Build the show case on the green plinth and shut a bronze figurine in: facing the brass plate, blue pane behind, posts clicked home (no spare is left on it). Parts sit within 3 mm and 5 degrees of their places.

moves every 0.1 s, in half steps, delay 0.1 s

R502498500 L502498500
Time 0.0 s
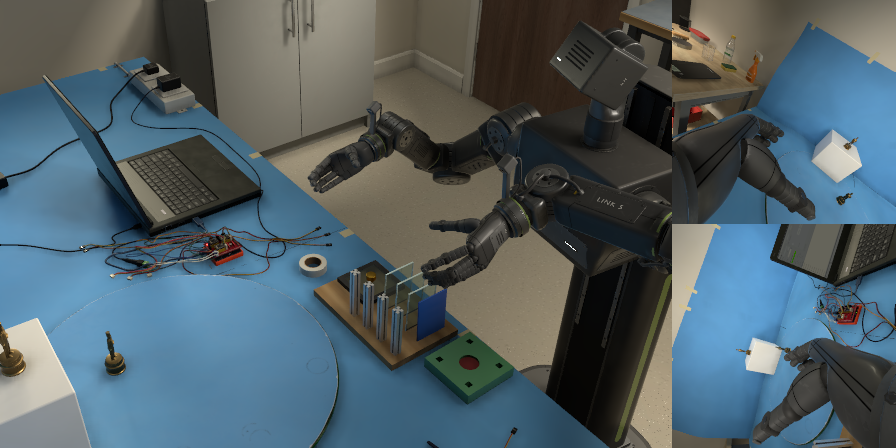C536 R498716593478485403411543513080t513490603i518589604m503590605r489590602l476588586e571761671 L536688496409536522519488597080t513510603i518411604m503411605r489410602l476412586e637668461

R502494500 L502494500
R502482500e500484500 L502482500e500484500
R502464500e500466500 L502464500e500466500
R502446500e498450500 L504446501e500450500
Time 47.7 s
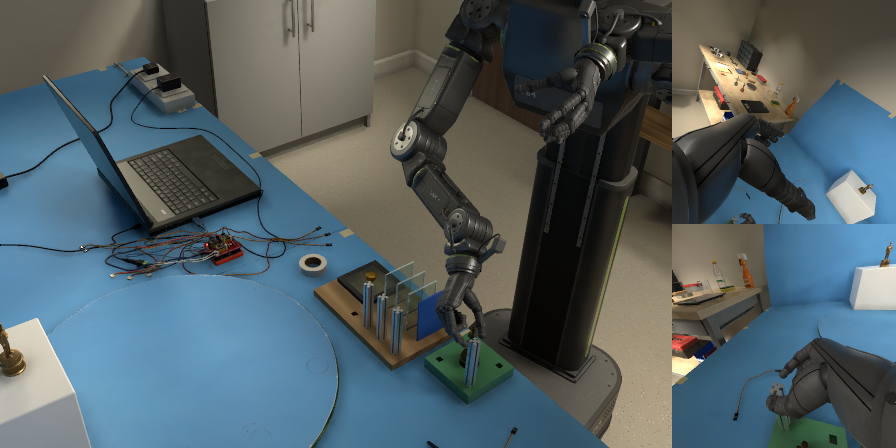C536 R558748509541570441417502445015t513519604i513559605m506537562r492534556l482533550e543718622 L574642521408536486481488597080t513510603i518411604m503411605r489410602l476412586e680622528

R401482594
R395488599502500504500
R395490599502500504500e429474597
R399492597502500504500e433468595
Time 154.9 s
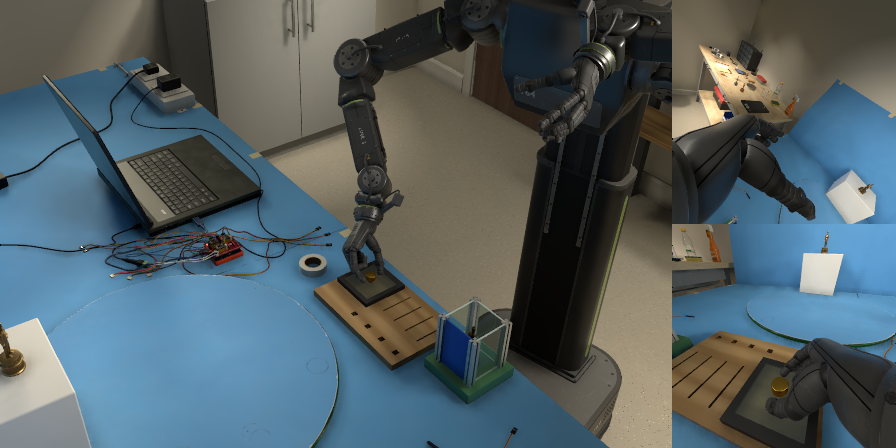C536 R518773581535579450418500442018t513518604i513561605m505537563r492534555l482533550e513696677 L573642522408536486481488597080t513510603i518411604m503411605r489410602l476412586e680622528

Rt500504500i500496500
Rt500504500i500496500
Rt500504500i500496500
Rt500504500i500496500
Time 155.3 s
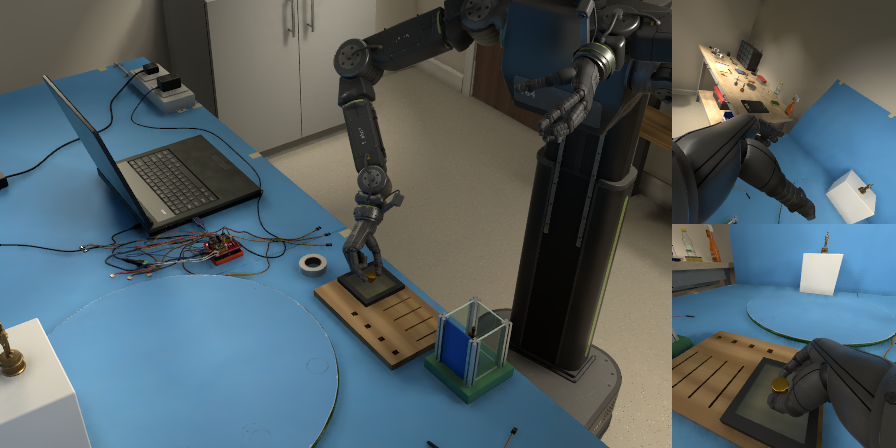C536 R518773581535579450418500442011t513523604i513556605m505537563r492534555l482533550e513696677 L573642522408536486481488597080t513510603i518411604m503411605r489410602l476412586e680622528

Rt500504500i500501500
Rt500503499i500497499m500500499
Rt500508497i501491497m500500498r500500498l500500499
Rt501513495i502485495m500500497l501500498
Rt501513496i502485496r500500497
Rm500500497l501500498
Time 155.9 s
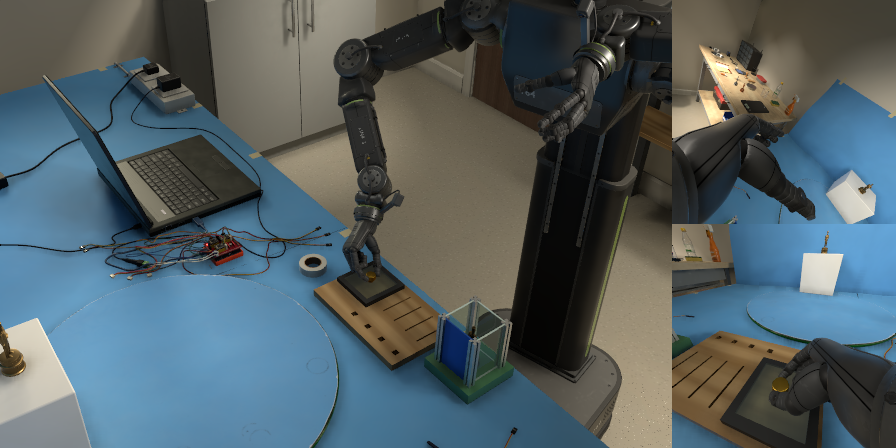C536 R518773581535579450418500442007t513526604i513554605m506537561r492534554l482533549e513696677 L573642522408536486481488597080t513510603i518411604m503411605r489410602l476412586e680622528

Ri502487496r500500498l500500498
Rm500500497r500500498l500500498
Rr500500498l500500498
hold
Rt501514496m500500498r500500498l500501498
R505486494
R514462481
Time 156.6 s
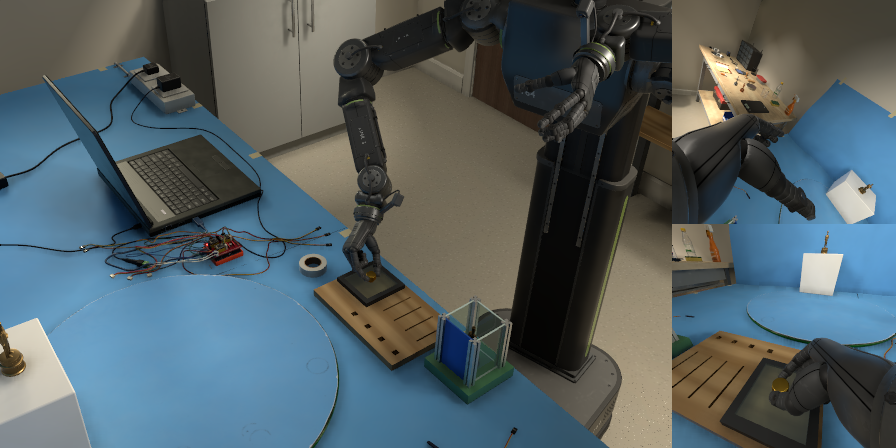C536 R518773581535579450418500442007t513525604i513553605m506537556r492534550l482534545e513696677 L573642522408536486481488597080t513510603i518411604m503411605r489410602l476412586e680622528

R528438461t502514496m500500498r500501498l500501499
R545422441e478472459
R559414427500498500500
R566412417m500501498r500501499l500501499
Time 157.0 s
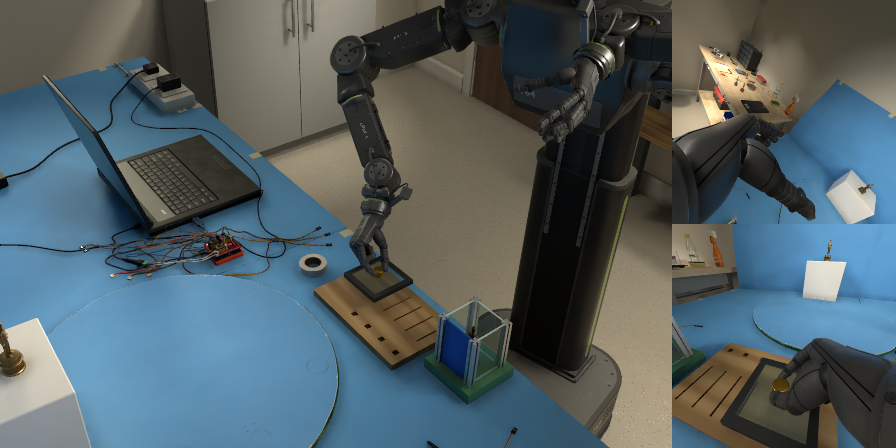C536 R522764574535579450418500442007t512526604i513553605m506537554r492535548l482535543e511693674 L573641522408536486481488597080t513510603i518411604m503411605r489410602l476412586e680622528

R567414415
R568414414500498500500
R569418412e494490406
R572422409e498488397
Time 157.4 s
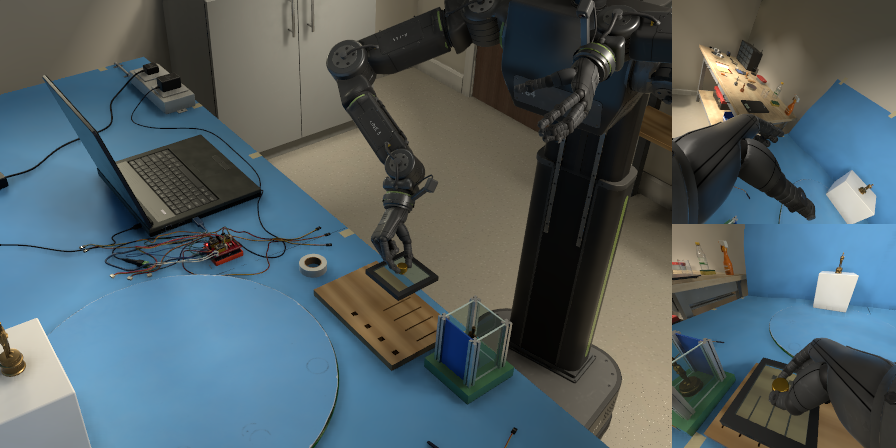C536 R533750560536579450419500442007t513526604i513553605m506538552r492535547l482536543e508691662 L573642522408536486481488597080t513510603i518411604m503411605r489410602l476412586e680622528

R573430407500498500500e506490390
R574438406e517494386
R572454409e525500392
R569470412500498500500e534506396
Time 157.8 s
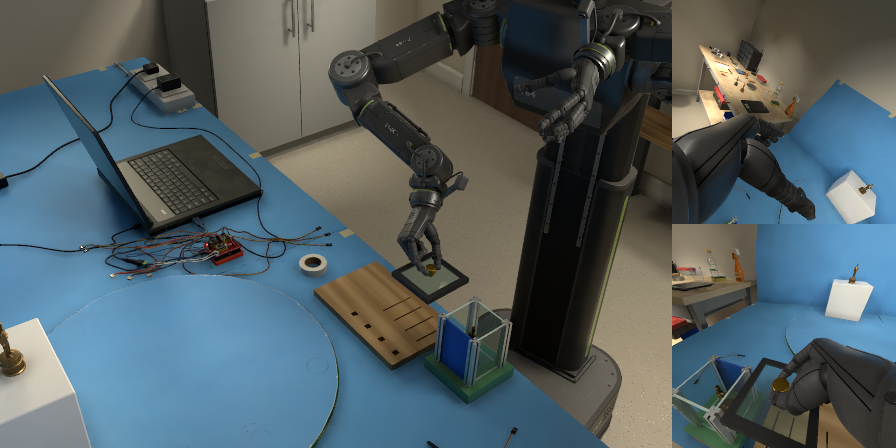C536 R545739544536579451419500441007t513526604i513553605m506538552r492535547l482536543e509690645 L573642522408536486481488597080t513510603i518411604m503411605r489410602l476412586e680622528

R563490420e539512407
R558506428e543518417
R553518435e546520427
R550526438e548522434
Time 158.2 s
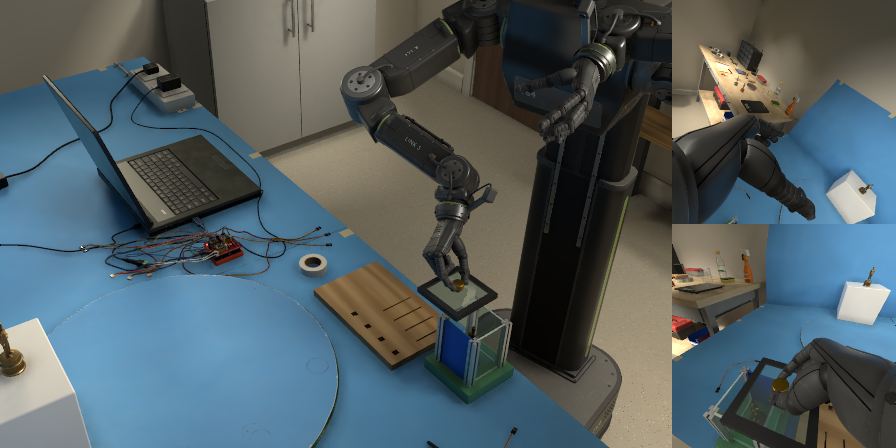C536 R556737530537579451420501440007t513526604i513553605m506538552r492535547l482536543e515691629 L574642522408536486481488597080t513510603i518411604m503411605r489410602l476412586e680622528

R541524451
R524516471
hold
hold
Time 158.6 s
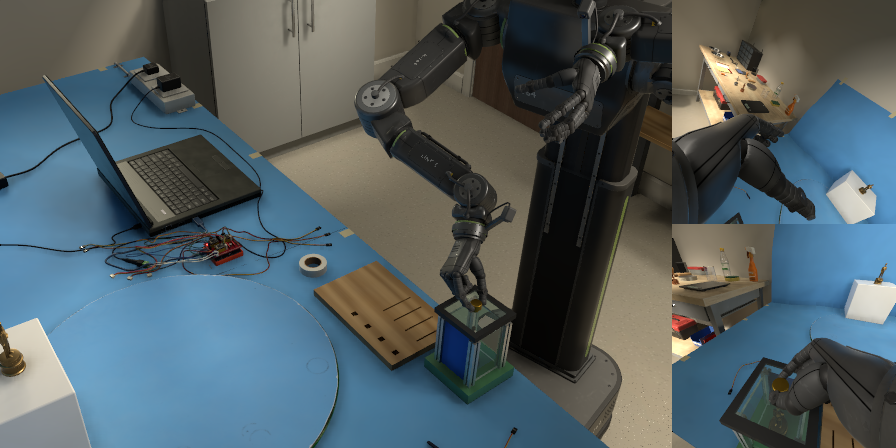C536 R562741522537579451420501440007t513526604i513553605m506538552r492535547l482536543e523695619 L574642521408536486481488597080t513510603i518411604m503411605r489410602l476412586e680622528

hold
hold
R500498503
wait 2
R499496504
hold
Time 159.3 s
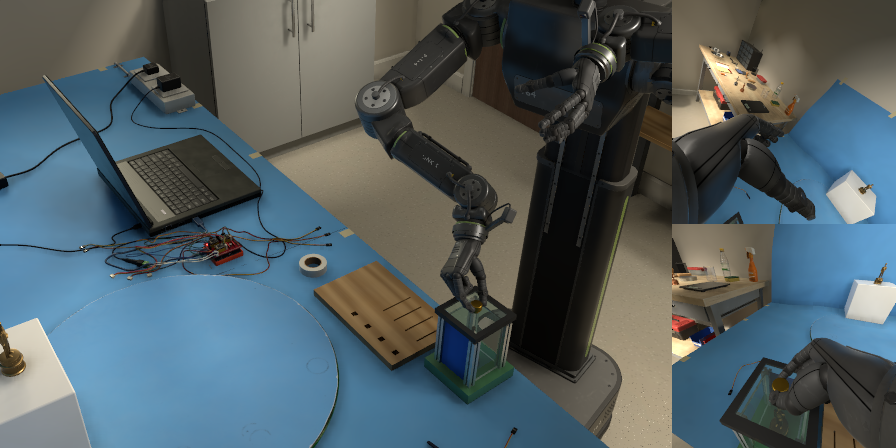C536 R562741522537579451420501440007t513526604i513553605m506538552r492535547l482536543e523695619 L574642522408536486481488597080t513510603i518411604m503411605r489410602l476412586e680622528

hold
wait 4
R502504501500500503500
R504510501
R504512501500502503500
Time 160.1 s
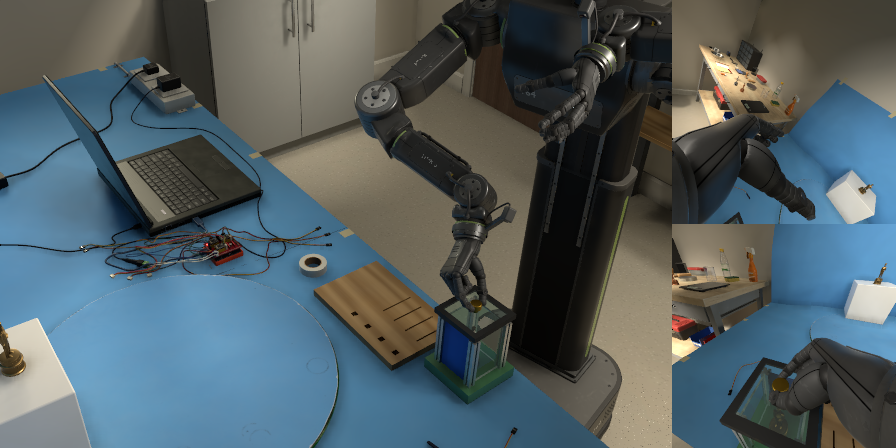C536 R562741522537579451420500440007t513526604i513553605m506538552r492535547l482536543e523695619 L574642522408536486481488597080t513510603i518411604m503411605r489410602l476412586e680622528

R503512502
R500510503
R500510503
R500508503
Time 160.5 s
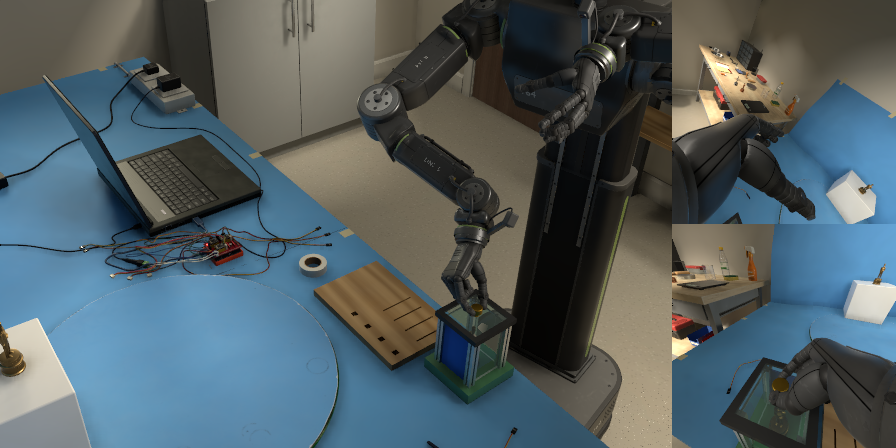C536 R563743522535580451419500441007t513526604i513553605m506538552r492535547l482536543e524696619 L574642522408536486481488597080t513510603i518411604m503411605r489410602l476412586e680622528

R500506503
R500504503
hold
hold
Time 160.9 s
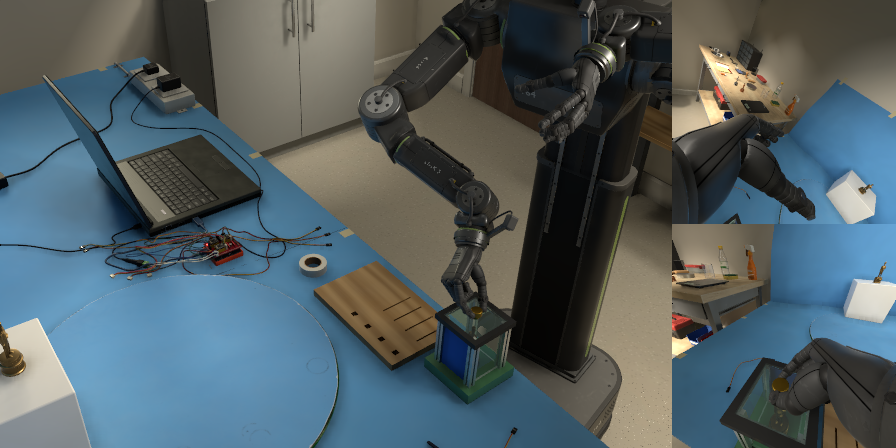C536 R563745522535580451419500441007t513526604i513553605m506538552r492535547l482536543e524697619 L574642522408536486481488597080t513510603i518411604m503411605r489410602l476412586e680622528

hold
Rt501507498i501493498
R499496502t499500500i500499500
Rt500499500i500501500
Rt500498500i500501500
Rt500498500i500502500
Rt500498500i500503500
Rt500493500i500507500m500499504r500500502l500498502
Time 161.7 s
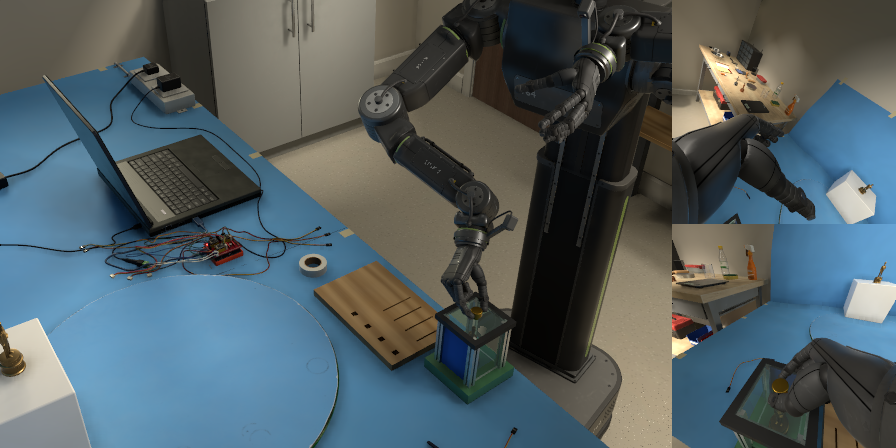C536 R563745522535580451419500441011t512523604i513555605m506538552r492535547l482536543e524697619 L574642522408536486481488597080t513510603i518411604m503411605r489410602l476412586e680622528

Rm500499505r500499503l500499502
R500498503r500499507l500499504
Rm500500505r500499505l500499502
R500490503m499500505l501498503
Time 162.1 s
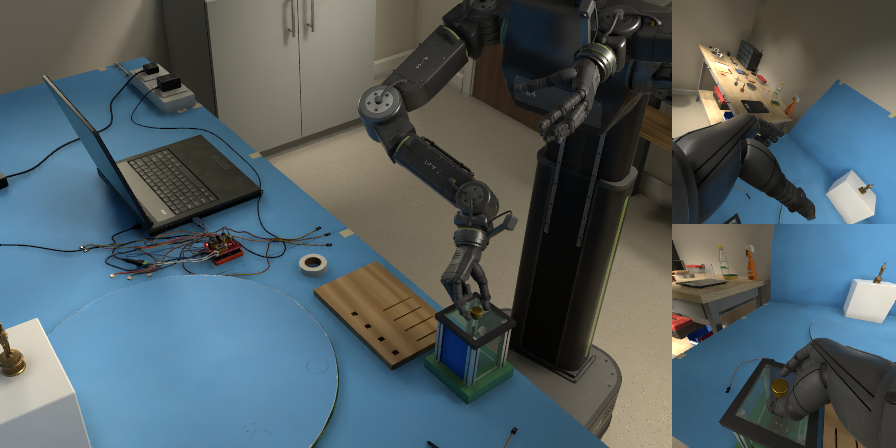C536 R563745522535580451419500441020t512517604i513562605m506537557r492534550l481534545e524697619 L574642522408536486481488597080t513510603i518411604m503411605r489410602l476412586e680622528

R500476503r500500502l501499503
R494454508t500495500i500505500m500500503l501499503e482472501
R484430518t500492500i500508500r500500502e470460510
R467424535e456452530
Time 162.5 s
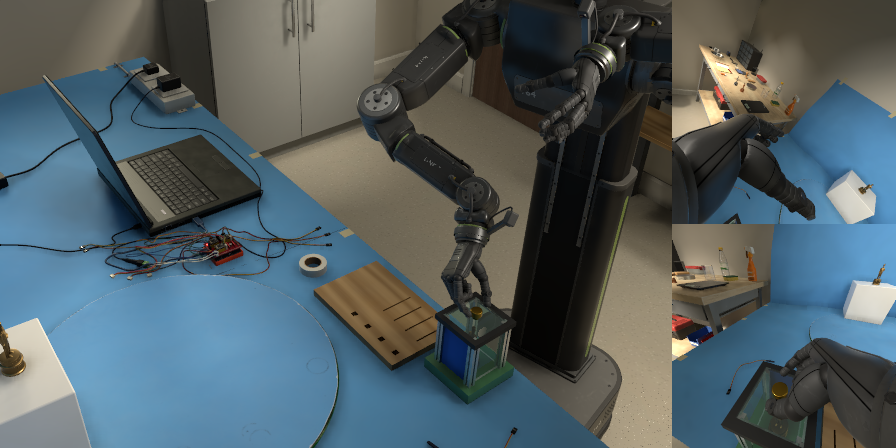C536 R562742522535580451419499441022t512515604i513563605m505537562r492534554l482533549e523695619 L574642522408536486481488597080t513510603i518411604m503411605r489410602l476412586e680622528

R445434554l500500501e447456555
R429452570e443464577
R418462579e444468593
R415466582e448462598
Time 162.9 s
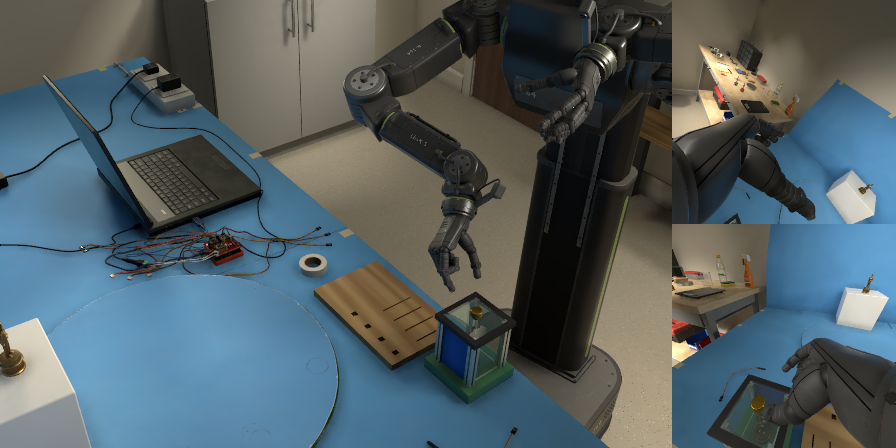C536 R555731529535580451419499441032t512508604i513570605m506537562r492534556l482532550e515688626 L574642521408536486481488597080t513510603i518411604m503411605r489410602l476412586e680622528

R415468582
R430474568
R458484544
hold
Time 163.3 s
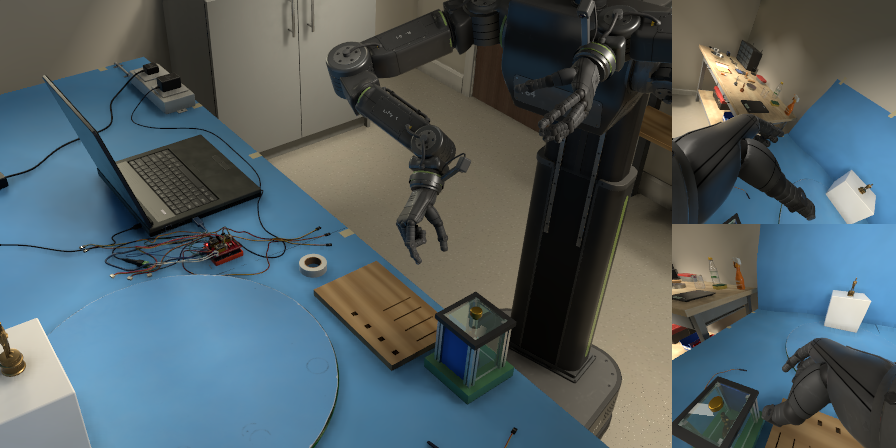C536 R541725542535580451419499441033t512508604i513570605m506537562r492534556l482532550e507683642 L574642522408536486481488597080t513510603i518411604m503411605r489410602l476412586e680622528

hold
hold
hold
hold
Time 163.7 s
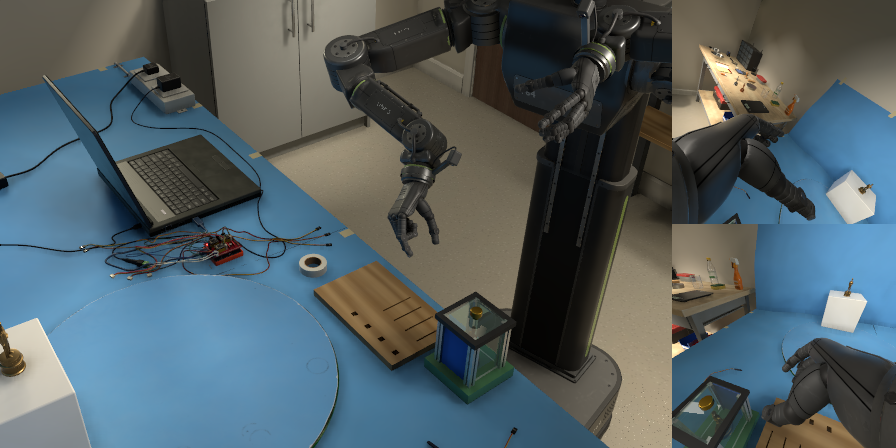C536 R539725544535580451419499441033t512508604i513570605m506537562r492534556l482532550e506682645 L574642522408536486481488597080t513510603i518411604m503411605r489410602l476412586e680622528

hold
hold
hold
hold
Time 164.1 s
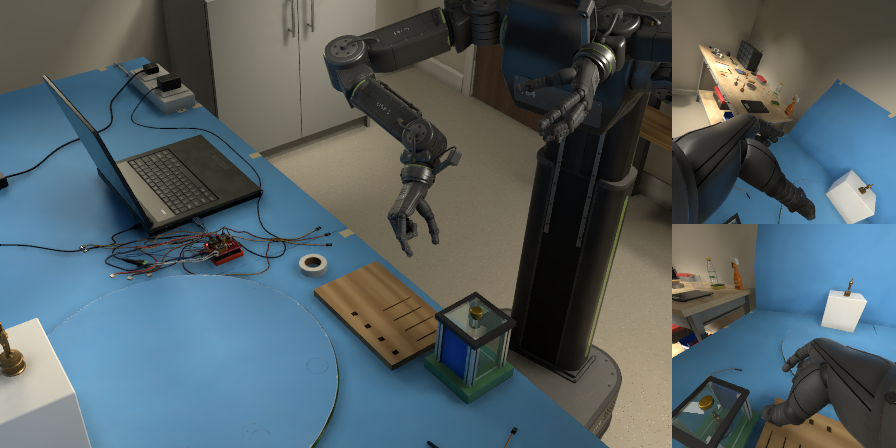C536 R539725544535580451419500441033t512508604i513570605m506537562r492534556l482532550e506682645 L574642522408536486481488597080t513510603i518411604m503411605r489410602l476412586e680622528

hold
hold
hold
hold
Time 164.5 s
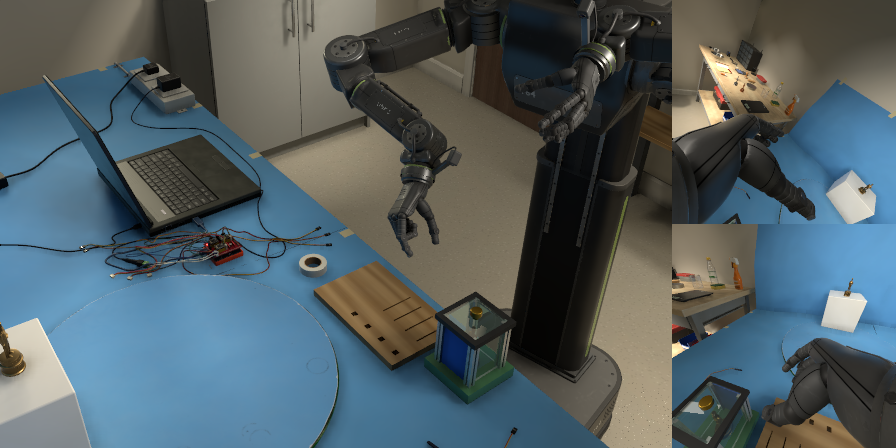C536 R539725544535580451419500441033t512508604i513570605m506537562r492534556l482532550e506682645 L574642522408536486481488597080t513510603i518411604m503411605r489410602l476412586e680622528

done
